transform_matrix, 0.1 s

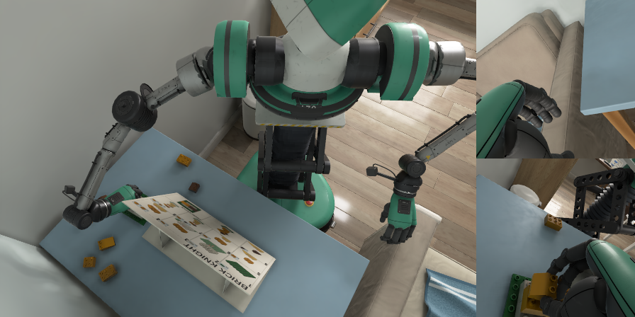R 298 -547 792, -15 4 -99, -73 66 14, 13, tips 17 32 123, 24 72 127, 6 48 118, -10 43 56, -22 42 51. L 352 269 814, 16 -3 -99, -98 9 -17, 46, tips 15 -17 124, 21 -77 125, 4 -78 125, -12 -78 122, -27 -80 109. Base. Camera 630 -123 1782, -46 -7 -89, -7 100 -4
right matrix: -0.662 -0.735 -0.151 0.298 -0.747 0.664 0.043 -0.547 0.068 0.141 -0.988 0.792; gripper: 0.013; thumb: 0.017 0.032 0.123; index: 0.024 0.072 0.127; middle: 0.006 0.048 0.118; ring: -0.010 0.043 0.056; little: -0.022 0.042 0.051
left matrix: -0.090 -0.982 0.165 0.352 -0.996 0.086 -0.030 0.269 0.015 -0.167 -0.986 0.814; gripper: 0.046; thumb: 0.015 -0.017 0.124; index: 0.021 -0.077 0.125; middle: 0.004 -0.078 0.125; ring: -0.012 -0.078 0.122; little: -0.027 -0.080 0.109
base: 0.000 0.000 0.000

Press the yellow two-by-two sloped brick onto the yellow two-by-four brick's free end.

right matrix: -0.662 -0.735 -0.151 0.298 -0.747 0.664 0.042 -0.547 0.069 0.140 -0.988 0.786; gripper: 0.000; thumb: 0.018 0.056 0.113; index: 0.021 0.050 0.121; middle: 0.006 0.047 0.118; little: -0.021 0.042 0.051
left matrix: -0.090 -0.982 0.164 0.352 -0.996 0.086 -0.030 0.269 0.015 -0.166 -0.986 0.814; thumb: 0.015 -0.016 0.124; index: 0.021 -0.078 0.125
